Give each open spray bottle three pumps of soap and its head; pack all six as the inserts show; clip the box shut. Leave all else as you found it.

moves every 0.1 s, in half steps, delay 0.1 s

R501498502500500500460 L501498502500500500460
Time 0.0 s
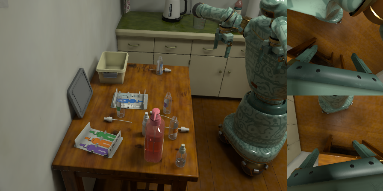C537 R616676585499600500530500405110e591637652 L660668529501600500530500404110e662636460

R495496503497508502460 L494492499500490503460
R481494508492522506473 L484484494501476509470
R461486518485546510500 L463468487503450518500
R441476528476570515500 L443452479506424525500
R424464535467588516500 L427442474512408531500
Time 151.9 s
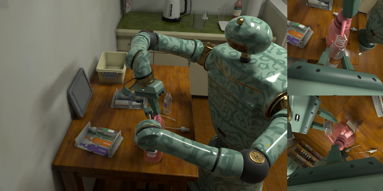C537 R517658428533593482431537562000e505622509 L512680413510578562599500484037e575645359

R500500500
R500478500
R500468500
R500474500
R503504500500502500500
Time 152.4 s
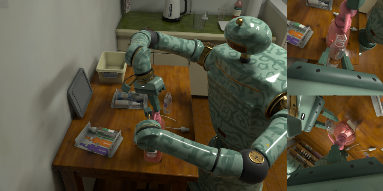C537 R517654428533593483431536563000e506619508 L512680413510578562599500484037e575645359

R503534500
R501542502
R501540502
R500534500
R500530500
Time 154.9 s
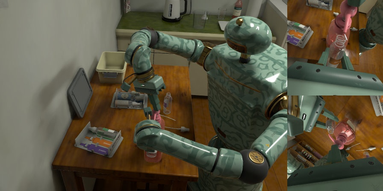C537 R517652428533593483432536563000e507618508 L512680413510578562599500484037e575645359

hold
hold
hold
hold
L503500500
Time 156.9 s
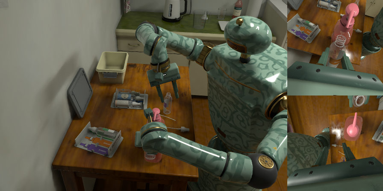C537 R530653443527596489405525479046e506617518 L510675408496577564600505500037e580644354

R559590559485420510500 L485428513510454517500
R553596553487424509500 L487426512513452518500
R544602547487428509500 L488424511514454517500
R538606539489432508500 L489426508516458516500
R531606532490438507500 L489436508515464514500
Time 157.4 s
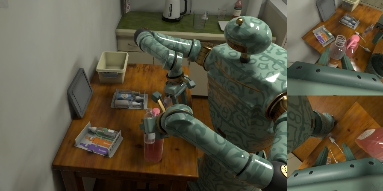C537 R545679458522597494448507415046e502631527 L505654411456566561588518544037e590643347

R523600525492446506500 L492448506514470512500
R516576518495460503500 L495462503510478507500
R510548510497474502500 L497476502506486505500
R503524505498486501500 L498488501
L501496502501498502500
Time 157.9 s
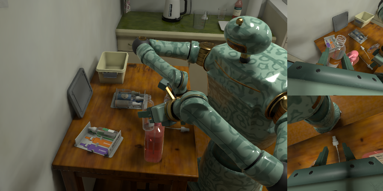C537 R549699463521598497483501402046e500639526 L503644412439557555575520563037e592642346

hold
hold
hold
hold
hold
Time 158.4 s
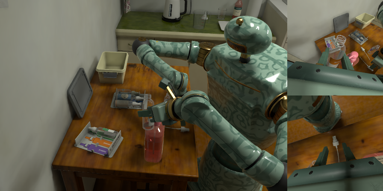C537 R549700463520598497485501401046e500640526 L503644412438556555575520563037e593642346

hold
hold
R503512500
R503526500
R504546502
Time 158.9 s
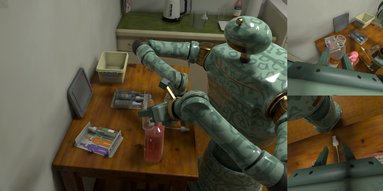C537 R549701463520598497485501401046e500640526 L503644412438556555575520563037e592642346

R502558503
R501556502498500501500
R501546502
R503530500
R503516500
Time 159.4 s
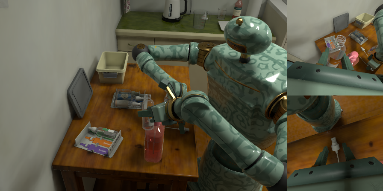C537 R550715463520598497485500401046e500649525 L503644412438556555575520563037e592642346

hold
hold
R500500500500500500475
hold
hold
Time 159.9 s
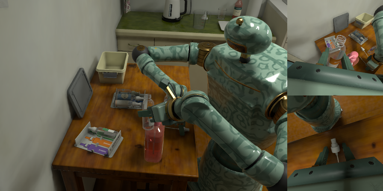C537 R550716463520598497485500401031e500649525 L503644412438556555575520563037e592642346

hold
hold
hold
hold
R500490500
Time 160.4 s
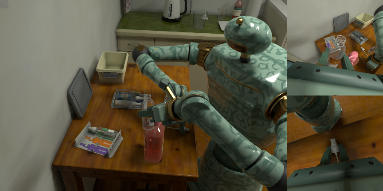C537 R550716463520598497485500401025e500649525 L503644412438556555575520563037e592642346

R500476500
R498454497498502497500
R491432494494502492500
R479412488487504482500
R467398482480508472500
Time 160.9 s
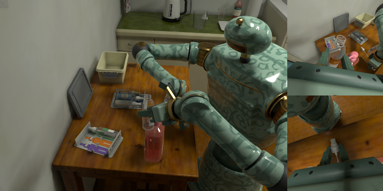C537 R549707463523597495484498401025e500645528 L503644412438556555575520563037e592642346

R458390476474510464500
R454386474473510463500e512494558
R451382473472510461500e511494546
R450380474472510461500
R448380476474510460500
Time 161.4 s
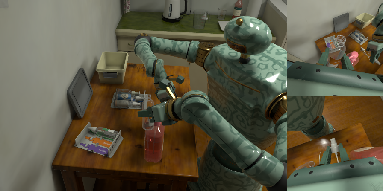C537 R537675456551581470472483405025e503642544 L503644412438556555575520563037e592642346

R449380477475508461500
R448380478475508461500
R448378478475508461500
R447378481475508461500e495496479
R446378482475508461500e494492475
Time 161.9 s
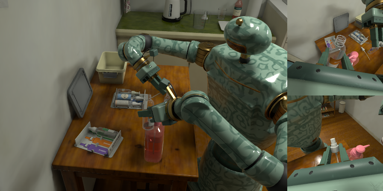C537 R524644451571551452458475413025e503641542 L503644412438556555575520563037e592642346

R444378484475508461500e493492470
R443380482476506460500
R449388480479506464500
R456400477481506470500 L502498499
R471428477486504478500
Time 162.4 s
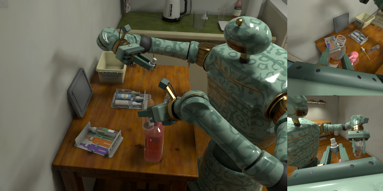C537 R511617447579518441446474420025e501639534 L503644412438556555575520563037e592642346

R485458479492502486500
R495482486495502493500
hold
hold
hold
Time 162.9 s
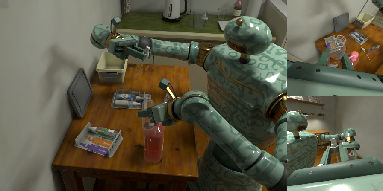C537 R507606443579505439442474423025e501638528 L503644412438556555575520563037e592642346

hold
hold
hold
R503490483494496492500
R505482462488494484500
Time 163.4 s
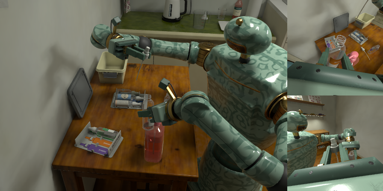C537 R507606443579505439442474423025e501638528 L503644412438556555575520563037e592642346

R507472438483492476500
R508466425478490469500
R507464421476490466500
R506468427478492469500
R504478448484494477500
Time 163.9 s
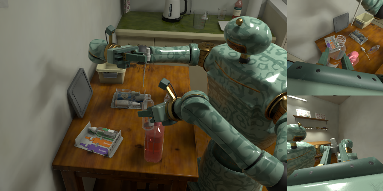C537 R508599427582478447443475422025e501643510 L503644412438556555575520563037e592642346

R503486470490496485500
R502494486
hold
hold
hold
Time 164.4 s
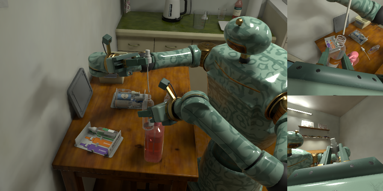C537 R508596419580464452442475422025e503645499 L503644412438556555575520563037e592642346

hold
hold
hold
R501504502497500500500
R498512501
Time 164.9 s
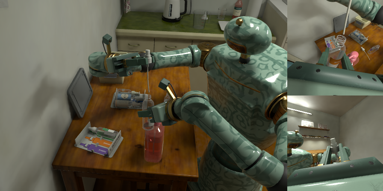C537 R508596419580464452443475422025e503645499 L503644412438556555575520563037e592642346

R497518502e499506508
R496524505
R500534500
R504548492
R508562484501500502500
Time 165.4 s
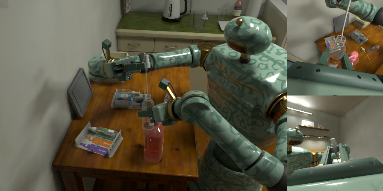C537 R507602419580463452442475422025e503648501 L503644412438556555575520563037e592642346

R509572481
R507564483
R505550487
R503528493
hold
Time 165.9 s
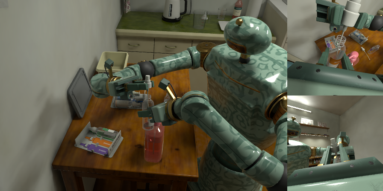C537 R509619415580464452442475422025e504657499 L503644412438556555575520563037e592642346

hold
hold
hold
hold
hold
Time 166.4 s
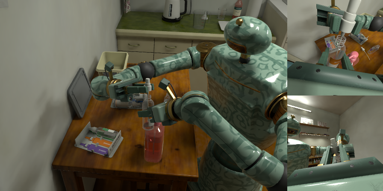C537 R509619415580464452442475422025e504657499 L503644412438556555575520563037e592642346

R506504501492502506500
R507512500485504513500
R508516497483506514500
R506514498485504513500
R506510498490502510500
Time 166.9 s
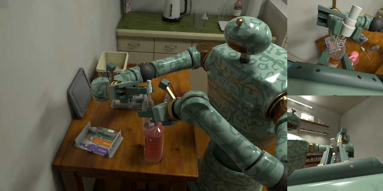C537 R510622414581466453442463427025e505658498 L503644412438556555575520563037e592642346

R502506496493502505500
R498504494
R495500493
R497500495502504496500 L500500500500494500500
R497502495504508492500 L500498500500488503500
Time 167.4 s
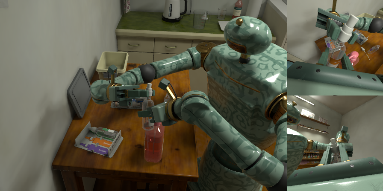C537 R509623413582466454443458430025e505658497 L503644412438556555574520564037e593642346

R498502497503516488500 L501498502500482507500
R499500498500522486500 L500496500499478508500
R499500498498526487500 L500496500497474510500
R499500498498526487500 L497496500498474511500
R499500498498526487500e503538542 L499496498498474511500
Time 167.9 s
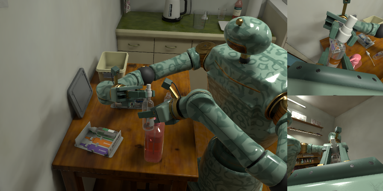C537 R509623413571459443430465438025e505666504 L503644411428554544563523575037e594642345

R498500497498526487500 L499496498498474511500
R497500500501520487500 L500494500499478508500
R497504500506512488500 L500494500500484507500
R500506497512502489500 L501496502500496503500
R502510499516494491500 L503496500500504500500
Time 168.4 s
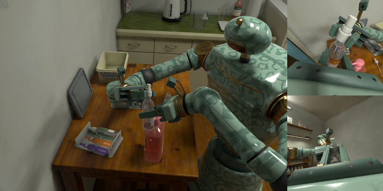C537 R508623412556453432417474450025e505673513 L502644411418549529546527585037e594641345

R503510498517488496500 L502494503499510498500
R503508500512486499500 L502494503500512497500
R503502500506488501500 L503496500500510497500
R503502500501492502500 L502498499502506499500
R503500500502500499500 L502496499500500500500
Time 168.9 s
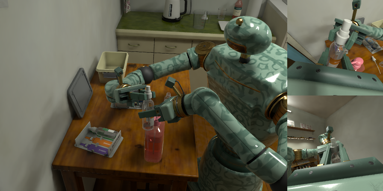C537 R509625412560457433421481441025e504670512 L502644411421551535553526581037e594641345

R501500502502508499500 L502496499500492503500
hold
hold
R501502502502500499500
hold
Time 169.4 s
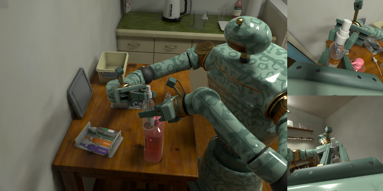C537 R509624412558457431420482443025e505671513 L502644411420550533550527582036e595641345

hold
hold
R501498502500500500500
hold
hold
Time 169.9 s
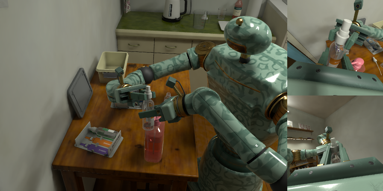C537 R509624412558456431419482444025e505671513 L502644411420550533550527582036e595641345

R501500502
hold
R501498502
hold
hold
